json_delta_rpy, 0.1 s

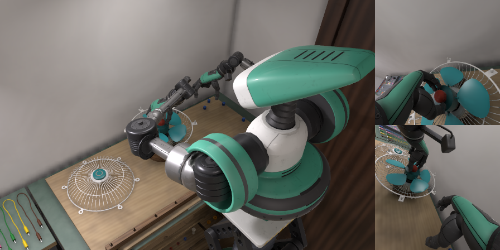R 526 -243 233, 0 1 -100, 77 64 1, 76, tips 15 1 124, 24 92 125, 6 92 125, -10 40 66, -21 39 60. L 545 -3 203, 0 0 -100, -82 -58 0, 37, tips 15 -21 124, 24 -73 125, 6 -72 125, -10 -40 66, -21 -39 59. Base. Camera -349 637 1159, 56 -49 -67, -64 -77 4

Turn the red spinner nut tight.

{"right": {"grip": 0.80}, "left": {"position": {"x": -0.7, "y": -0.2, "z": 0.4}, "rotation": {"roll": -0.1, "pitch": -0.1, "yaw": -0.4}, "grip": 0.35, "thumb": {"thumb_x": -0.1, "thumb_y": -3.6, "thumb_z": 0.3}, "index": {"index_x": -0.7, "index_y": 2.2, "index_z": 0.0}, "middle": {"middle_x": 0.7, "middle_y": 2.9, "middle_z": 0.1}}}
